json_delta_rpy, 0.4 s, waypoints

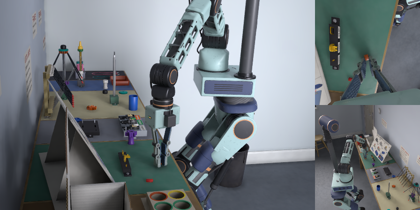R 275 547 765, 0 0 -100, -84 -55 0, 13. Base. Camera 346 1745 1322, -4 -95 -30, -100 3 4

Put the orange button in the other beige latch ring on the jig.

{"arm": {"position": {"x": 8.7, "y": -40.3, "z": 40.0}, "rotation": {"roll": -0.2, "pitch": -0.1, "yaw": 6.9}, "grip": 0.05}}
